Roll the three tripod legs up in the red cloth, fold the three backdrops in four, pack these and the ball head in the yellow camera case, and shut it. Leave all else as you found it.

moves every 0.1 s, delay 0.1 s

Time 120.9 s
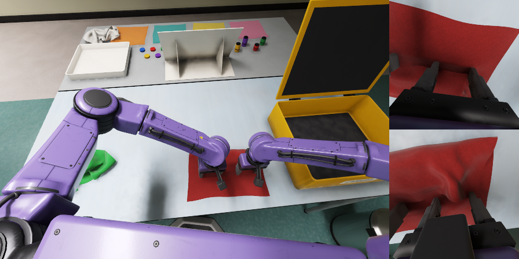C557 R557675309500600499600500509062e623582275 L519675307500600500400500491063e445583315 E506557

R503487491 L496487490
R505484485e511494486 L493484484
R508487476e514496480 L489487476
R511493468500501500500e517498474 L485492468
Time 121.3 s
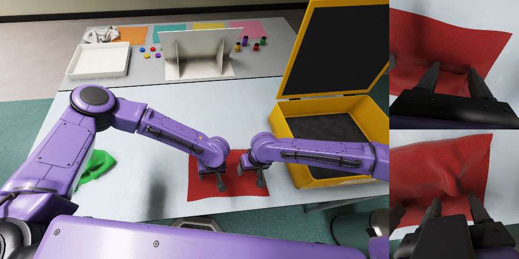C557 R558672307500600500600500509059e625580272 L518672304500600500400500491060e444580315 E506557

R514498461e519500468 L481498462
R514500458501502500500e518501465 L479500459
R514501459e516501465 L479502460
R513503464500502500500e514501467 L480503463500501500500
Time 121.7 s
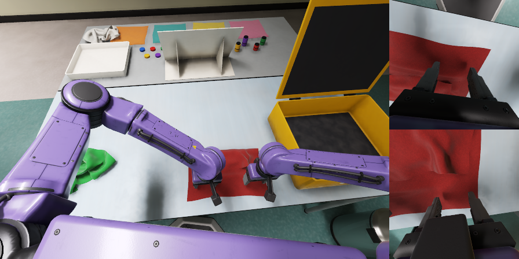C557 R562670296500600500600500508059e631579263 L513670293500600500400500491060e441578315 E506557

R511508473e509504475 L484508472
R508513482e505505485 L489512482
R505515490500501499500 L493515490
R504514496 L497514495
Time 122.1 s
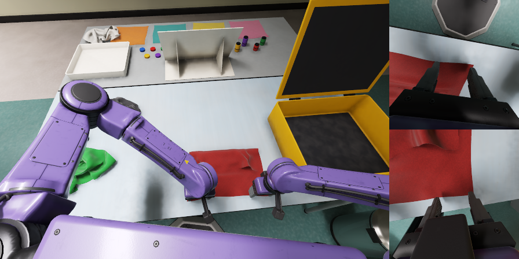C557 R566672286500600500600500506059e634580254 L507672283500600500400500492060e440579316 E506557

R502509499 L498509498
R501505500500500500500
hold
hold
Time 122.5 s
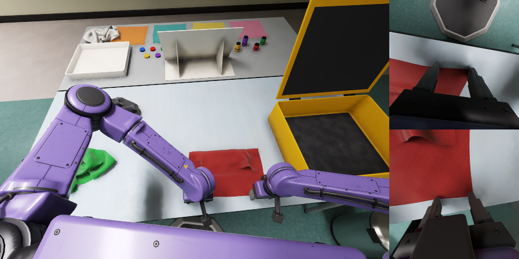C557 R567676285501600501600499505059e634582254 L507675282500600500400500492060e440581315 E506557

hold
R499501502 L501503502
R498503504 L501505504
hold
hold
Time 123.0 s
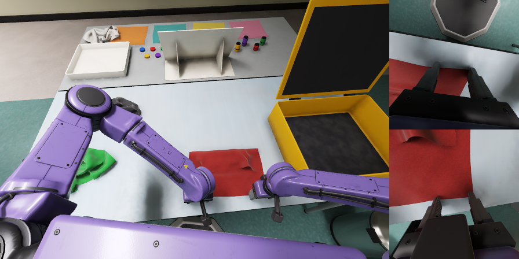C557 R566676285500600500600500506059e634582255 L507676282500600500400500492060e441581315 E506557

hold
hold
hold
R500501500 L500501500
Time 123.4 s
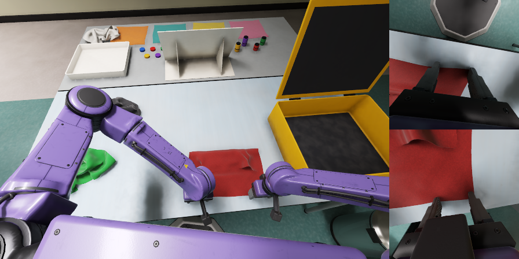C557 R566677286500600500600500506059e633582255 L507677283500600500400500492060e441582315 E506557

R500502500 L500502500
R500503500 L500503500
R500503500 L500503500
R500503500
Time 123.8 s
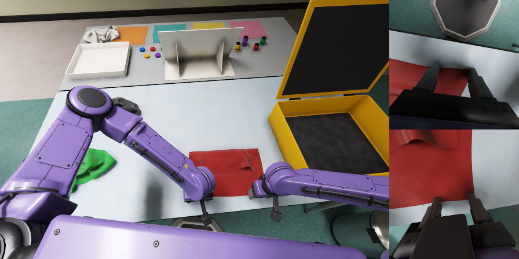C557 R566677286500600501600500506059e633582256 L507677283500600500400500492060e441582315 E506557

R500503500500500500495 L500503500500500500494
R499503500 L501503501
R498502501500500500494 L502502502500500500494
R497502501 L503502502
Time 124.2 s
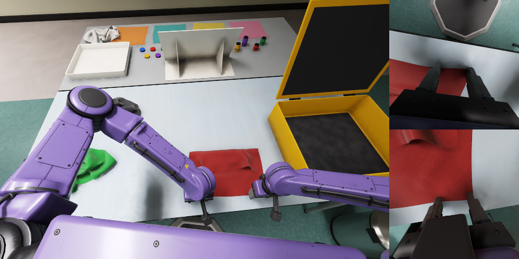C557 R566677286500600501600500506049e634582256 L507677283500600500400500492049e441582315 E506557

R496502502499500500494 L504502503500500500493
R496502502 L504502503
R496502502500500499494 L504502503500500500494
R496502502 L504502503
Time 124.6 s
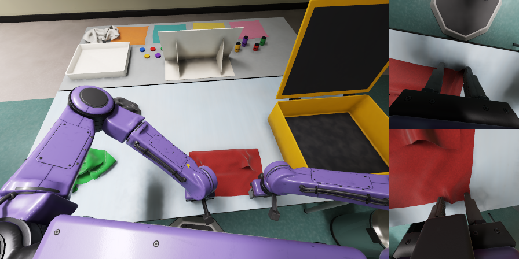C557 R565677286500600500600500506037e633582257 L508677284500600500400500492036e442582315 E506557

R496502501500500500494 L504502503500500500494
R496502501 L504502503
R496502501499501500494 L504503502500500500494
R496502502 L505502502
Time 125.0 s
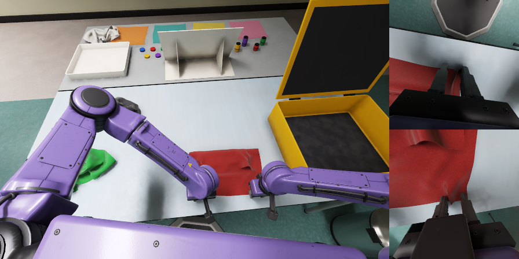C557 R563677287500600501600500506024e632582259 L509677284500600501400500492024e443582315 E506557

R496503502500500500494 L504502502500500500494
R496502502 L504502503
R497502502500500500494 L504502503500500500495
R496502502 L504502503
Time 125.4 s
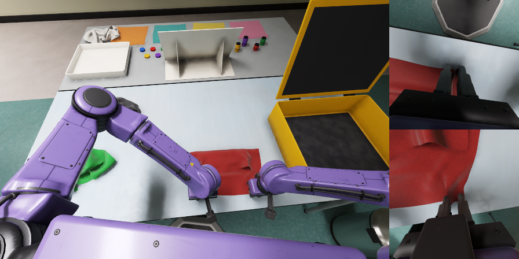C557 R562677287500600501600500506013e631583261 L511677285500600501400500492013e444582315 E506557

R496502502500500500495 L504503503500500500495
R496503502 L504502503
R496503501 L504502503500500500495
R496502501500500500495 L505503503
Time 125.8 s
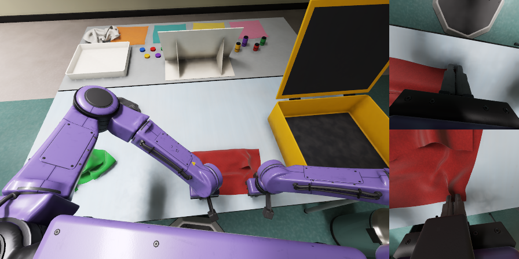C557 R561677288500600501600500506006e631583262 L512677285500600501400500492002e445582315 E506557

R496502501 L504502502
L503502502
hold
hold
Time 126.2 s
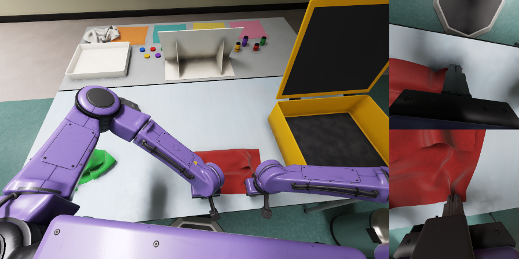C557 R560677288500600501600500506002e630583264 L513677286500600501400500492002e446582315 E506557

R500503501 L500503501
hold
R500502501
hold
L500502501
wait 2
R500498501499500500500 L500498501499500500500
R501492502498500500500 L499493502498499500500
R501485504497500500500 L499486504497499500500
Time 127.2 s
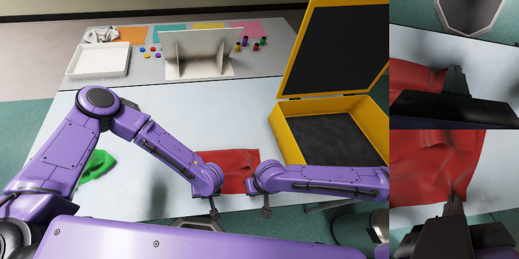C557 R560677288500600501600500506002e630583264 L513677286500600501400500492002e446582315 E506557

R502478506497500500500 L498480505497499499500
R502475507497500500500 L498477506497500499500e487487501
R502475509496500499500 L498477507496500499500e484487501
R501477510495500499500 L498478509495500500500e486490500
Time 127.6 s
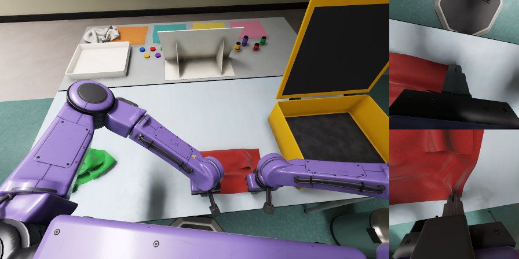C557 R560671289500600498600500505002e630580263 L513672287501600498400500491002e443578316 E506557

R501479513495500499500 L498479511495500500500e486489500
R500480515494500499500 L498481513495500500500e486491500
R500481517494500500500 L498482515494500500500e486492500
R500481519494500500500 L498483517494500500500e487495499
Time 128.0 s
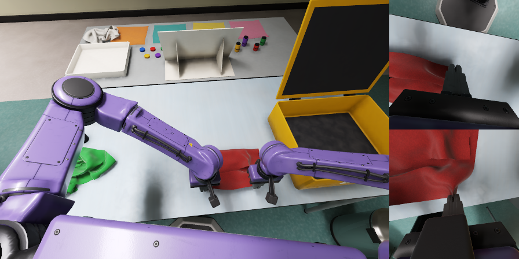C557 R561664293501600492600500505002e630576264 L512665290501600492400500491002e438574315 E506557

R500482521494500499500 L498484518494500499500
R500485522494500499500 L498487518494500499500
R499487523494500499500 L498488519494500499500
R499489523494500499500e490497516 L498490520494500500500
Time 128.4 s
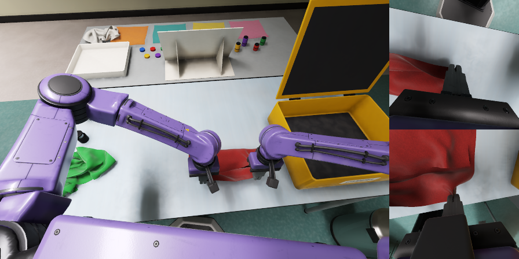C557 R560658300502599485600499506002e627573269 L511659296502599486400501491002e433573315 E506557

R499490523494500499500 L498491521494500500500
R499491523493500499500 L498492521493500499500
R499492524493500499500 L498493521493500499500e494505499
R499493525493500499500 L498494522493500499500e494507499
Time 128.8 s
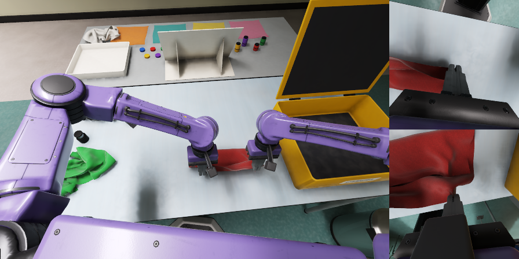C557 R560655307502598478600499505002e624572274 L511656303502598479400500491002e431572315 E506557

R499494525494500500500 L498495523493500500500
R499496522495500500500 L499496520494500500500
R499498517496500500500 L500498516496500500500
R499499510 L500499509
